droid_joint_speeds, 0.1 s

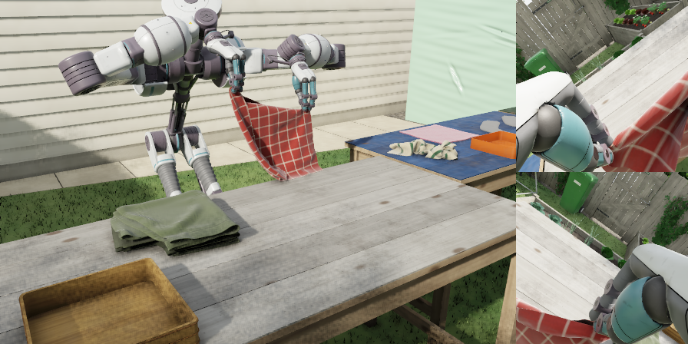R joints 126 43 -68 131 62 -99 76, 632 -62 1142, 16 1 -99, 98 7 16, 0, tips 19 53 152, 31 62 155, 6 63 155. L joints 121 70 -77 136 58 -76 63, 633 227 1043, 17 -2 -99, -98 10 -17, 0, tips 21 -48 154, 29 -64 155, 7 -61 155. Torso joints 365. Base. Camera 2004 -803 1383, -81 48 -33, 52 86 -2

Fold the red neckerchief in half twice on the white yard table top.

[0.39, -0.14, -0.17, -0.16, 0.30, -0.30, 0.42, 1.00, 0.000, 0.000, 0.000, 0.000, 0.000, 0.000, 0.000, 0.000, 0.000, 0.20, 0.00, 0.04, 0.00, 0.22, -0.10, -0.04, 1.00, 0.000, 0.000, 0.000, 0.000, 0.000, 0.000, 0.000, 0.000, 0.000, -0.007, 0.000, 0.000, 0.00]
